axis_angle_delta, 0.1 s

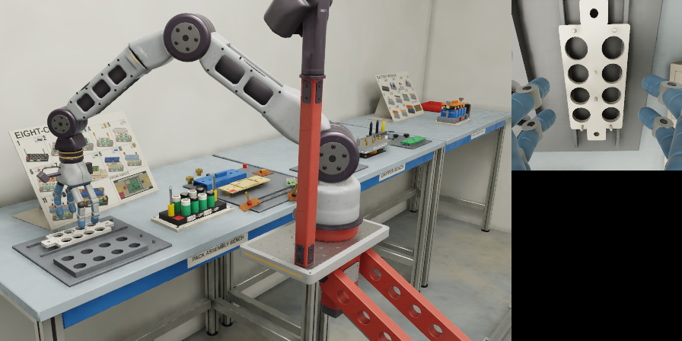R 791 385 932, 0 0 -100, 100 1 0, 90, tips 19 -53 147, 18 53 147, -18 53 147, -18 -53 147. Base. Camera -374 989 1430, 64 -72 -29, -74 -67 1

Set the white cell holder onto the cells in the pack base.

position: -0.2 -0.1 -2.3; gripper: 9.0; thumb: 0.0 0.1 0.0; index: 0.0 0.0 0.0; middle: 0.0 0.0 0.0; ring: 0.0 0.0 0.0
